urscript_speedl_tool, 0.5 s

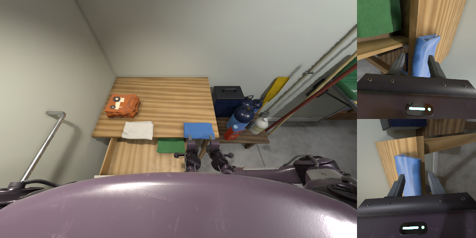R 214 762 304, 1 57 82, 0 82 -57, 51. L 74 762 304, 0 58 82, 1 -82 58, 51. Base. Head 0 58. Camera 1235, 0 85 53, 100 0 0

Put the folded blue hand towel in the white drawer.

speedl(in_tool([0.000, -0.002, 0.050, -0.01, 0.00, 0.00]), a=5) # right
rq_move(137) # right
speedl(in_tool([-0.001, 0.003, 0.052, 0.00, 0.00, 0.00]), a=5) # left
rq_move(137) # left
set_base([0.000, 0.000, 0.000])
set_head([0.00, 0.00])
